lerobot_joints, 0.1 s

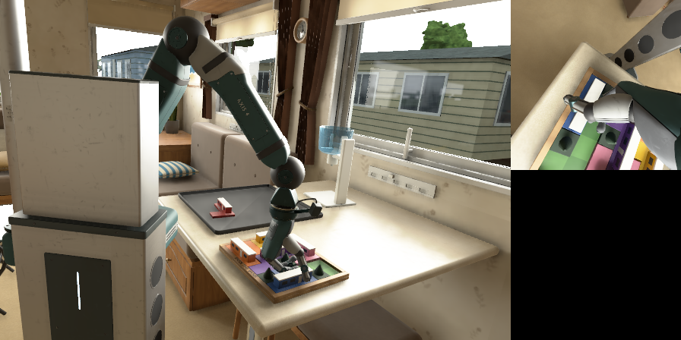R joints 96 18 125 37 149, 20 -419 31, 25 -55 -80, -34 72 -60, 0, tips 74 38 109, 21 41 116, 3 32 102. Torso joints 474. Base. Camera -710 -370 449, 97 8 -25, 10 -99 7
{"j1.pos": 96.1, "j2.pos": 18.4, "j3.pos": 124.9, "j4.pos": 36.6, "j5.pos": 149.1, "grip.pos": 0, "thumb_x.pos": 74.5, "thumb_y.pos": 38.4, "thumb_z.pos": 108.6, "index_x.pos": 20.8, "index_y.pos": 41.0, "index_z.pos": 116.1, "middle_x.pos": 2.6, "middle_y.pos": 31.5, "middle_z.pos": 102.4, "t1.pos": 473.9, "forward.pos": 0.0, "left.pos": 0.0, "turn_left.pos": 0.0}

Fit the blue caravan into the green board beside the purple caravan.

{"j1.pos": 95.9, "j2.pos": 18.2, "j3.pos": 125.0, "j4.pos": 36.7, "j5.pos": 149.1, "grip.pos": 0, "thumb_x.pos": 74.8, "thumb_y.pos": 38.7, "thumb_z.pos": 108.2, "index_x.pos": 20.8, "index_y.pos": 41.1, "index_z.pos": 116.1, "middle_x.pos": 3.7, "middle_y.pos": 26.1, "middle_z.pos": 93.1, "t1.pos": 473.9, "forward.pos": 0.2, "left.pos": 0.0, "turn_left.pos": 0.0}
